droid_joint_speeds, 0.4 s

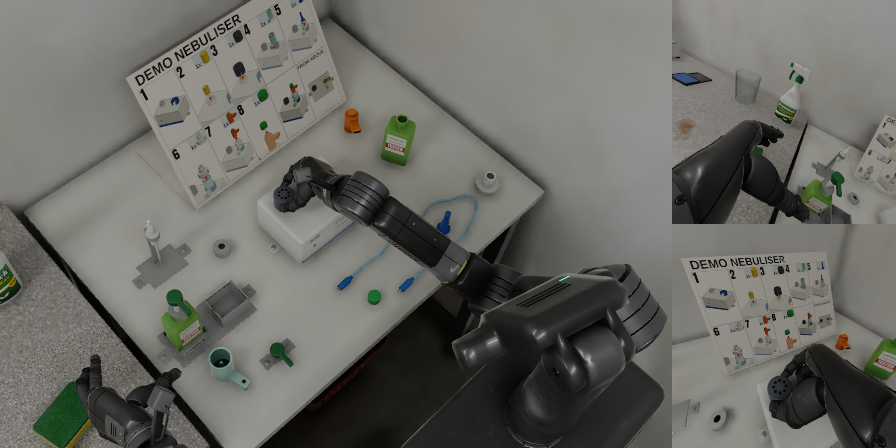R joints 25 12 -20 100 -1 -75 76, 578 -153 116, 39 44 -81, 74 -68 -1, 20, tips 15 22 124, 16 70 125, 6 45 62, -10 42 56, -22 42 51. L joints 0 29 11 136 31 -71 76, 439 262 232, 53 -63 -57, -77 -64 0, 96, tips 15 12 123, 21 -106 124, 4 -106 125, -13 -107 122, -28 -104 102. Torso joints 397. Base. Camera -25 366 1322, 35 -39 -85, -69 -73 5

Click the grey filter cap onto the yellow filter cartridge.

[-0.02, 0.00, 0.00, -0.02, -0.01, 0.04, 0.00, 0.95, 0.003, 0.014, -0.005, 0.002, -0.012, -0.005, 0.000, 0.000, 0.003, 0.000, 0.000, 0.000, -0.001, 0.000, 0.003, 0.00, 0.00, 0.00, 0.00, 0.00, 0.00, 0.00, 0.00, 0.000, 0.000, 0.000, 0.000, 0.000, 0.000, 0.000, 0.000, 0.000, 0.000, 0.000, 0.000, 0.000, 0.000, 0.000, 0.000, 0.000, 0.000, 0.000]
